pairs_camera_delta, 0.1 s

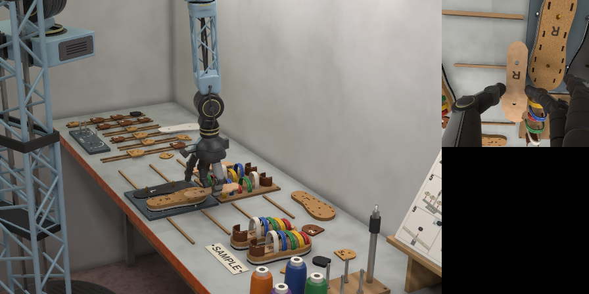R -32 126 2243, 2 92 38, -48 -33 82, 37, tips 0 -32 176, 30 102 173, 0 29 178, -30 104 172. Base. Camera 1020, 1 -93 -36

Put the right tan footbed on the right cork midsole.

position x=-52 y=-9 z=+9 rotation rx=+0.2 ry=+0.1 rz=-0.2 grip=-15 thumb thumb_x=+0 thumb_y=+4 thumb_z=-1 index index_x=+0 index_y=+0 index_z=+0 middle middle_x=+0 middle_y=-7 middle_z=-2 ring ring_x=+0 ring_y=-2 ring_z=+1 | base forward=+0 left=+0 turn_left=+0.0
